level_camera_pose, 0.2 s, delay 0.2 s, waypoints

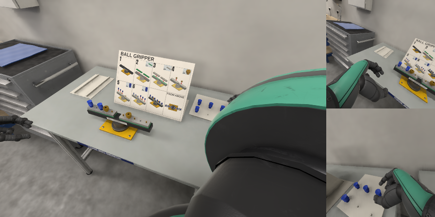R 363 484 543, -72 64 25, 29 -6 96, 18, tips 15 24 124, 15 70 126, 6 44 74, -10 40 66, -21 39 60. L -455 384 283, 66 64 39, 51 0 -86, 40, tips 15 -19 124, 24 -75 125, 7 -74 125, -10 -40 66, -22 -39 59. Base. Head -42 43. Camera 567, 1 70 72, 100 -2 0
R591621386428564525529494596018t500500500i500500500m500500500r500500500l500500500 L386596321566564539551500414040t500500500i500500500m500500500r500500500l500500500 B500500500 E500500

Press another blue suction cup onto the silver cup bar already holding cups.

R591626386429564528532494594018i501501500 L386596321566564539552500414040l500500499 E501500
